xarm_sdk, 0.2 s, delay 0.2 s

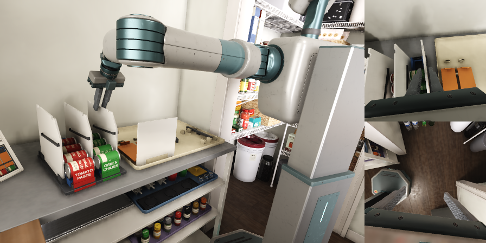R 278 -497 143, 0 0 -100, 0 -100 0, 128. L 395 722 238, 43 19 -88, 40 -92 0, 24. Base. Camera -527 752 467, 87 -40 -29, -39 -92 10
right.set_servo_cartesian([277.9, -496.9, 142.7, -180.0, 0.1, 0.0])
right.set_gripper_position(850)
left.set_servo_cartesian([394.6, 721.8, 238.5, 180.0, -28.0, 23.5])
left.set_gripper_position(158)
base.move(0.0, 0.0, 0.0)

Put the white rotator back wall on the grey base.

right.set_servo_cartesian([277.8, -496.9, 142.9, -179.9, 0.1, 0.0])
left.set_servo_cartesian([385.2, 689.4, 294.4, 175.4, -24.1, 35.3])
base.move(0.0, -0.1, 0.0)
